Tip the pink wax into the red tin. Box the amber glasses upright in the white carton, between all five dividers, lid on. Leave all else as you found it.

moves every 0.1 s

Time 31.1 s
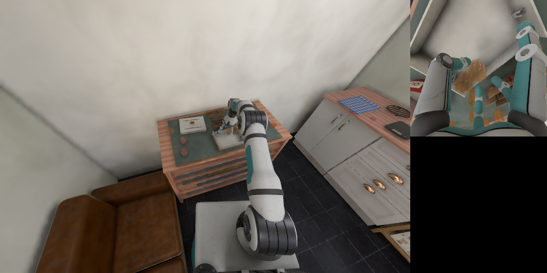C551 R545706438499600500487500599057t500463647i597468641m522529647r479530646l400468639e543596346

R465482491500491500500i512496491l492497494
R455491488500489500500i508497494m500501500l494498495
R451497487500488500500l495498496
R451499488500488500500
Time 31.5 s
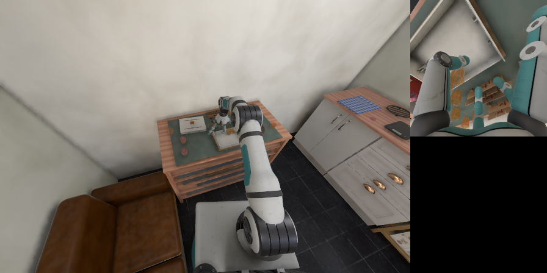C551 R526699434500600501471499596066t500459647i612463630m524533647r476533646l389464631e534589344

R452499488500487500500
R452499487500487500500
R452498487500488500500
R452498487500488501500
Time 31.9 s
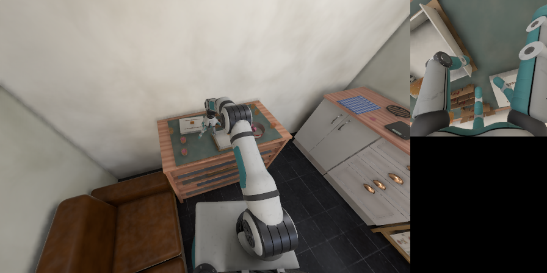C551 R504699429500600501453500588066t500459647i612463630m524533647r476533646l387463629e524587341

R452499488499488501500i500500499
R452499488500488500500
R452499487500487500500i501500499
R452499487500487501500i504499496
